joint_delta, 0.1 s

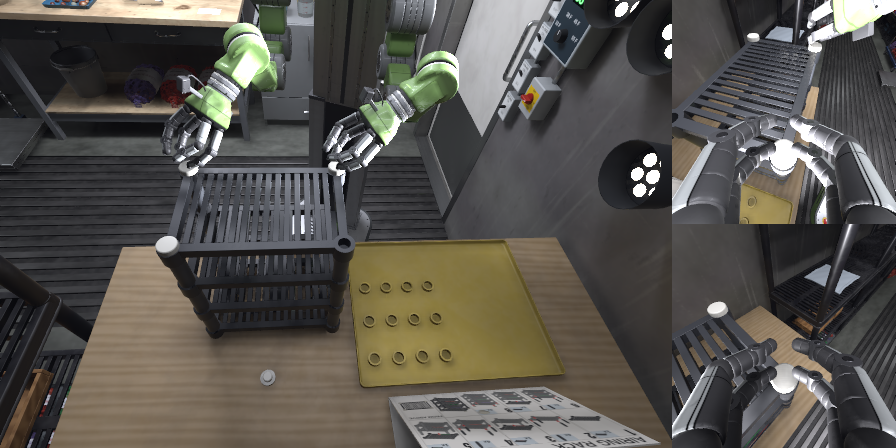R joints -18 0 78 55 115 105 -94, 670 -139 459, 75 -30 -59, -37 -93 0, 15, tips 18 -15 147, 18 17 147, -18 17 147, -18 -17 147. L joints 19 -14 81 72 101 -133 99, 548 154 459, 50 -63 -59, -78 -62 0, 14, tips 18 14 147, 18 -16 147, -18 -17 147, -18 17 147. Torso joints 832. Base. Camera 1095 300 947, -60 -14 -79, -31 95 7

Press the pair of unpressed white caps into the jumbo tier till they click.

R500500500500500500500485t500506497i500489496m500489496r500511496 L500500500500500500500495t500497499i500504499m500504499r500496499 B500500500
